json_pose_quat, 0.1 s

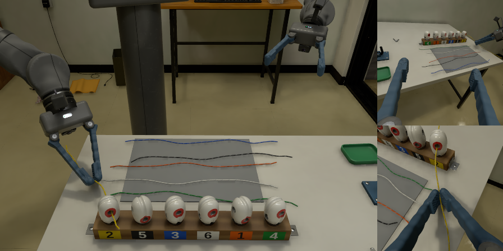R 595 -210 36, 66 24 -71, 34 -94 0, 0. L 444 334 161, 68 -68 -27, -71 -71 0, 124. Camera 1130 -154 520, -79 23 -57, 28 96 0
{"right": {"position": [0.595, -0.210, 0.036], "rotation": [0.065, -0.910, -0.161, -0.376], "gripper": 0.000}, "left": {"position": [0.444, 0.334, 0.161], "rotation": [0.230, 0.737, -0.305, 0.558], "gripper": 0.124}}

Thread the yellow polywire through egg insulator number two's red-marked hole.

{"right": {"position": [0.615, -0.203, 0.047], "rotation": [0.057, -0.918, -0.145, -0.366]}}
